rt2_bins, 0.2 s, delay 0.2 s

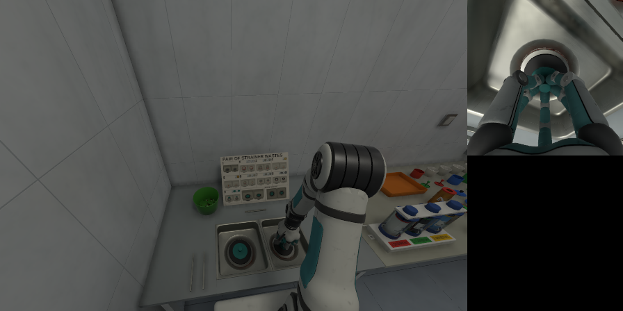R 398 -136 832, 0 0 -100, 94 -35 0, 16, tips 0 -16 146, 15 -5 146, 9 13 147, -10 13 147, -15 -6 147. Base. Camera 30 175 1649, 81 -10 -57, -13 -99 0

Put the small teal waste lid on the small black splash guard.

0 128 127 126 128 128 128 252 128 128 128 128 129 129 128 128 128 128 128 128 129 129 127 128 128 128
